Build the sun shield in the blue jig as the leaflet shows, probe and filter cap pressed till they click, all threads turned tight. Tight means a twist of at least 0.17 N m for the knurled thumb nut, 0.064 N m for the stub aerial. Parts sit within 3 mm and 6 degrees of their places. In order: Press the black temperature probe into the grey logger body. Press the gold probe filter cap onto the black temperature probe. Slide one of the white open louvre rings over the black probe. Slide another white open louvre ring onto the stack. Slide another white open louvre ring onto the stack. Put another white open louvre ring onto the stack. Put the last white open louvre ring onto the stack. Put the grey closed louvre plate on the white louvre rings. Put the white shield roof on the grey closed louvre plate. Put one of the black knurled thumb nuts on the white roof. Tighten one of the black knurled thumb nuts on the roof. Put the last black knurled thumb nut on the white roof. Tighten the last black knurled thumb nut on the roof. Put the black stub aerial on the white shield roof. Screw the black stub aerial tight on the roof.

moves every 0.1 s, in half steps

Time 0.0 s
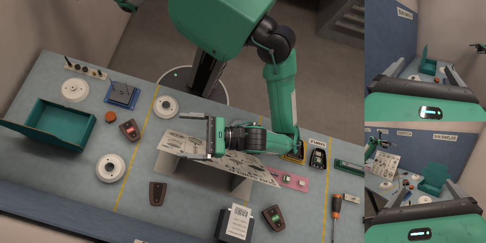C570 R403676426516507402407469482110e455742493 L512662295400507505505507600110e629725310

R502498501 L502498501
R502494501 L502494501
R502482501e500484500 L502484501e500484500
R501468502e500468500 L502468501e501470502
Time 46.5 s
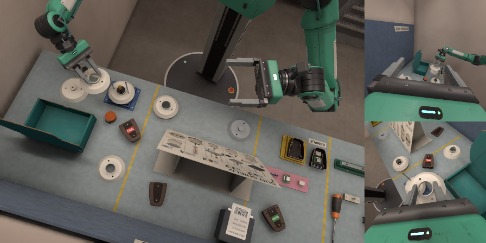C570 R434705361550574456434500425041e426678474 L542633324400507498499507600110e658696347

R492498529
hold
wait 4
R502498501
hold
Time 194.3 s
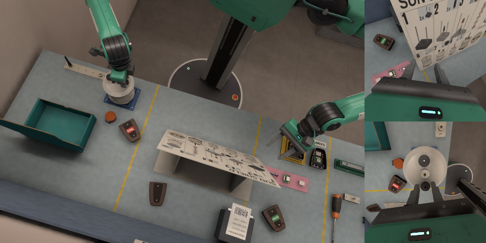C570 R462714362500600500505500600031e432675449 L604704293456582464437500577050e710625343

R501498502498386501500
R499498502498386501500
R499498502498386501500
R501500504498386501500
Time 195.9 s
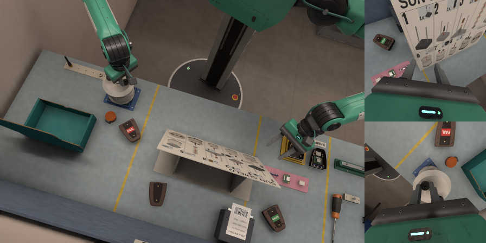C570 R462714362500600500419500441022e428663448 L604704293456582464437500577050e710625343

R499500502502614499500
R501500504502614499500
R499500504502616499500
R499500502502614499500e506514498
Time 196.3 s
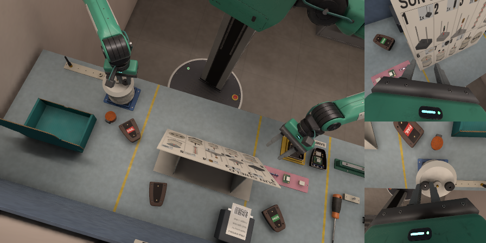C570 R462714362500600500402500519022e429667449 L604704293456582464437500577050e710625343

R499498502502614499500
R499500502502614499500
R499500502502614499500
R499500502502614499500
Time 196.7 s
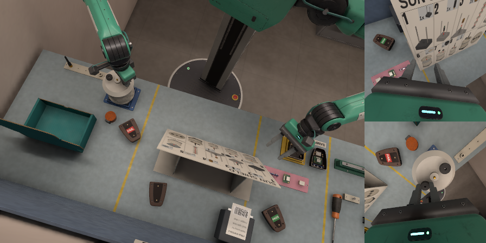C570 R462714362500600500447500585022e431671449 L604704293455582464437500577050e710625343

R499500502502614499500
R499498502502614499500
R499498502502616499500
R499500502502608499500
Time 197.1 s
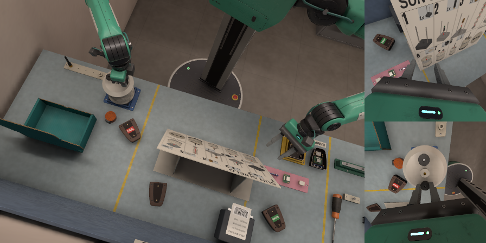C570 R462714362500600500515500599022e433676449 L604704293456582464437500577050e710625343

R499500502502568499500
R499500504500526500500
hold
hold
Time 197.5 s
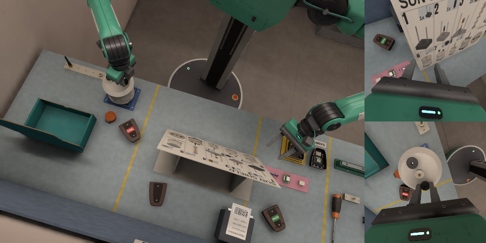C570 R462714362500600499554501584022e434678449 L604704293455582464437500577050e710625343

R499498502500456500510
R499498502500412500509
R499498502498390501500
R501500502498390501500
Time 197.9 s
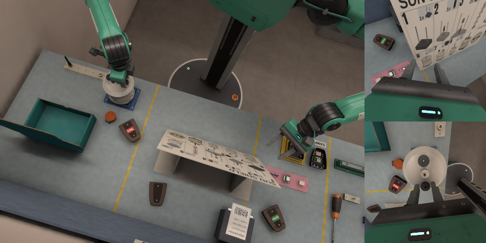C570 R461714362500600500507500600031e432675449 L604704293456582464437500577050e710625343

R501498502498388501500
R501498504498390501500
R501498502498390501500
R501498502498388501500
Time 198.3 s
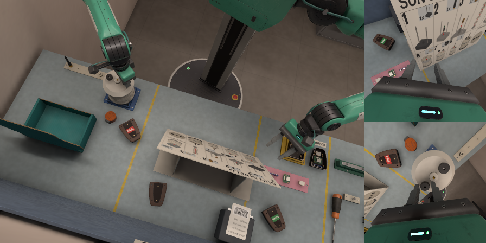C570 R462714362500600500441500581031e430670449 L604704293456582464437500577050e710625343

R501498502498388501500
R501498504498390501500
R499498504498390501500
R499498502498390499500
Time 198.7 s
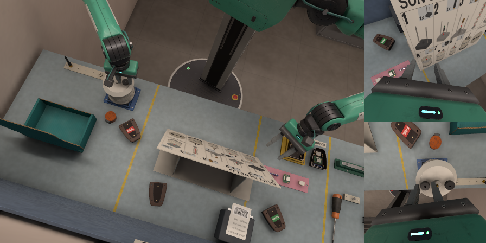C570 R462714362500600500400500504031e429666449 L604704293456582464437500577050e710625343

R501500502500388500500
R501500502500388500500
R501498502498388501500
R501498502498390499500
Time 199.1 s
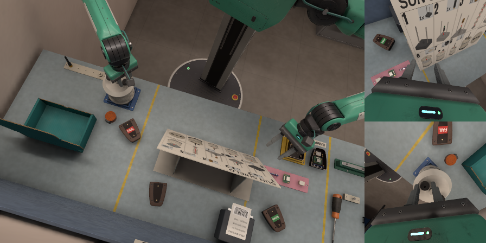C570 R461714362500600500428500431031e427663448 L604704293456582464437500577050e710625343

R501498502498390501500
R499498502498390501500
R499498504498390501500
R499498504500390500500
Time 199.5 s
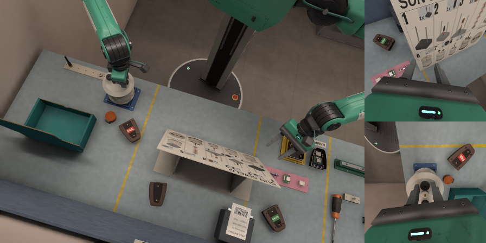C570 R461714362500600500498499400031e426659448 L604704293456582464437500577050e710625343

R501500502500388500500
R501498502498388499500
R501498502498390499500
R499498504498404501469e496482495
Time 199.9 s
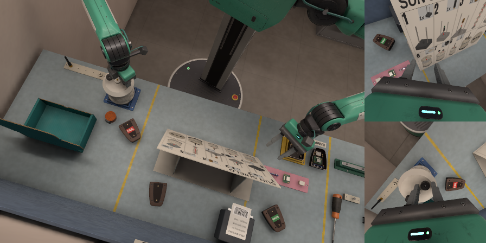C570 R462714362500600500570499429031e426657448 L604704293456582464437500577050e710625343

R501500502500480500500
R501498502500562500500
R501498502502606499500
R499498502502614499500
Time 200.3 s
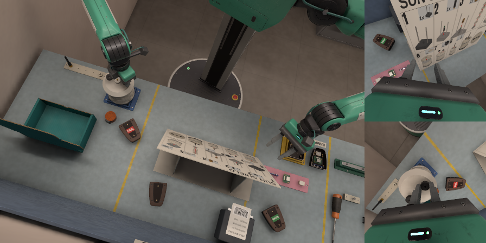C570 R462714362500600500553500415022e426657448 L604704293456582464437500577050e710625343

R499498502502614499500
R499498504502614501500
R499498504502614501500
R499498502502614499500
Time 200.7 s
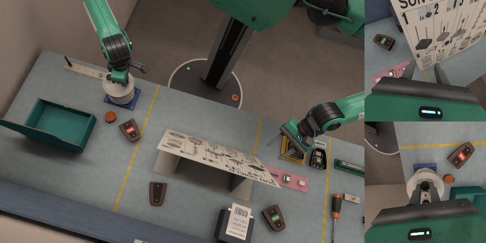C570 R462714362500600499475499403022e427660448 L604704293456582464437500577050e710625343

R499498502502614499500
R499498504502616499500
R501498502502616499500
R501498502502616499500
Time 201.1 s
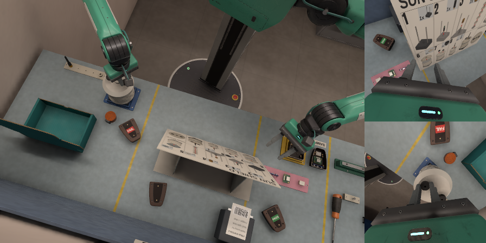C570 R461714362500600500412499452022e428664448 L604704293456582464437500577050e710625343

R501498502501616498500
R499498502499618498500
R499498502500618500500
R499498502502610499500
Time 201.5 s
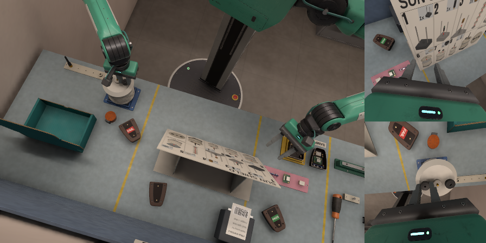C570 R462714362500600500405500531023e429668449 L604704293455582464437500577050e710625343

R499498502502572499500
R499498502500530500500
hold
hold
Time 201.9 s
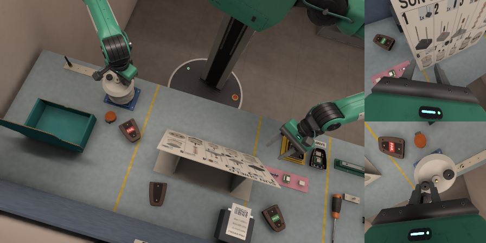C570 R462714362500600500419500559024e430669449 L604704293456582464437500577050e710625343

R499498502500534500500
R499498502500566500500
R499500504502582499500
R501500504502582499500
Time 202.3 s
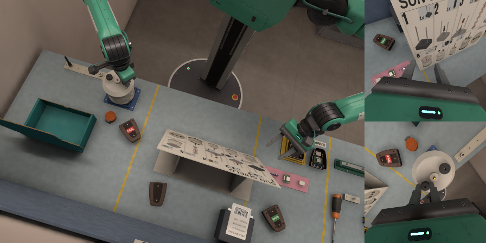C570 R461714362500600500446501584023e431671449 L604704293456582464437500577050e710625343

R501498504502582499500
R499498504500578500500
R499498502500552500500
hold
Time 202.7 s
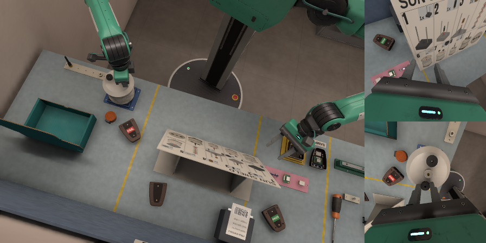C570 R462714362500600499492501600024e432674449 L604704293456582464437500577050e710625343

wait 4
R499500504
hold
hold
R499500504500500500510
R499500504500500500507
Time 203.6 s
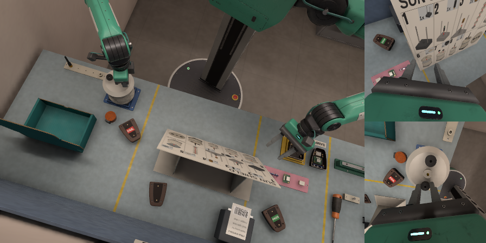C570 R462714362500600500494501600033e432674449 L604704293455582464437500577050e710625343

hold
hold
R497484505e495488497
R492458507
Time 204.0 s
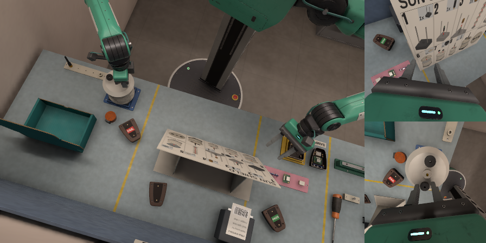C570 R462714362500600500494500600031e432674449 L604704293456582464437500577050e710625343

R470450519500498500495
R441466534500496500500
R416486547500494500500
R403496553500494500500
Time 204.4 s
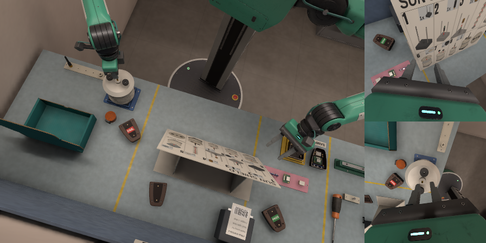C570 R453706367500600500492500600026e428668457 L604704293455582464437500577050e710625343

R402500556500492500500
R402500556500492500500
R401500554498492501500
R403504553498494501500
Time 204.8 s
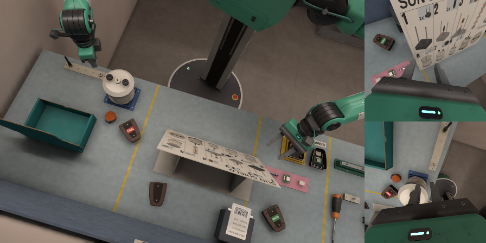C570 R430706379501600500486500599026e426661472 L604704293456582464437500577050e710625343

R405512553500494500500
R405522553501494502500
R411536551501494502500
R416550547500494500500
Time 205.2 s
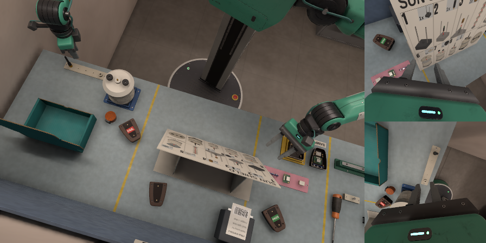C570 R410711390500600500481500598026e426658482 L603704293456582464437500577050e710625343

R425562543500494500500
R433570536499494502500
R448568530
R462552521500498500500
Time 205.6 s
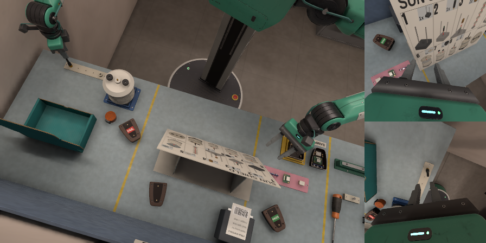C570 R397723397500600500477500597026e427659485 L603703293456582464437500577050e710625343

R477532515500498500500
hold
hold
hold
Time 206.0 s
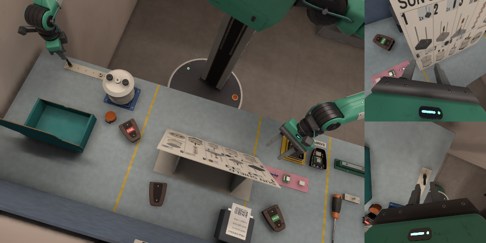C570 R393729400501600500476500597026e427660485 L603703293456582464437500577050e710625343

hold
hold
R502498499
hold
R502498499
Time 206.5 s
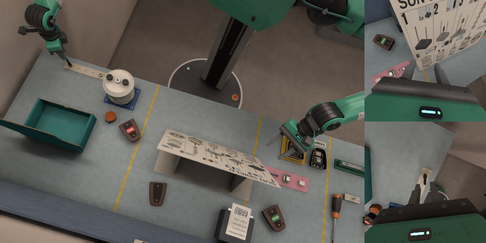C570 R393729399500600500476500597026e427660485 L603703293456582464437500577050e710625343

hold
hold
R502524501
R502550501
R501566502
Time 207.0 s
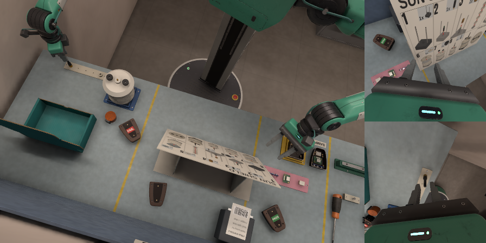C570 R393734399500600500476500597026e428662484 L604703293456582464437500577050e710625343

R500564500
R500556500
R502540499
R502522501
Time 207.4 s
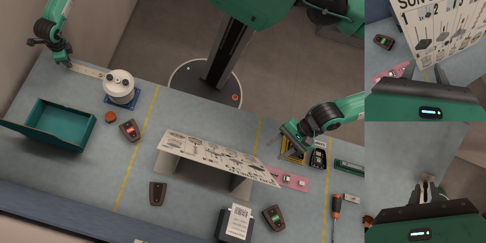C570 R392745399500600500476500597026e429667481 L603703293456582464437500577050e710625343

hold
hold
R501496502500502500474
hold
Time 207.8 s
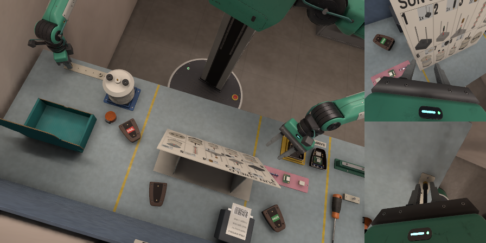C570 R393747399500600500477500597015e429668481 L603703293456582464437500577050e710625343

hold
R502498501
hold
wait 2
R501472502
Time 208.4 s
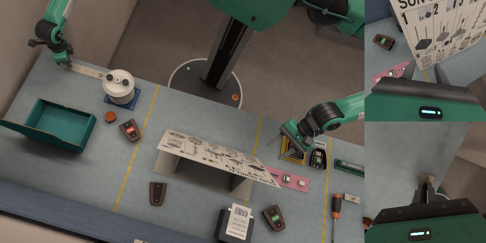C570 R393747399500600500477500597012e429668481 L603703293456582464437500577050e710625343

R502444499498498501500
R506428492499496502500
R515432485500492500500
R524440468500486500500
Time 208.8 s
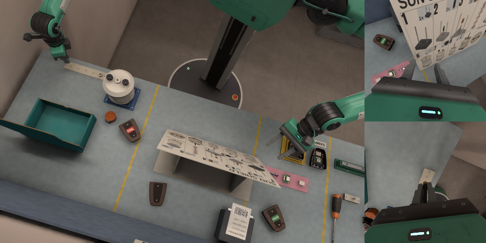C570 R394734397500600499474500597012e428663483 L603703293456582464437500577050e710625343

R534446453500482500500
R544446437500476500500e492498452
R552440429500472500500e492496444
R557436425500470500500
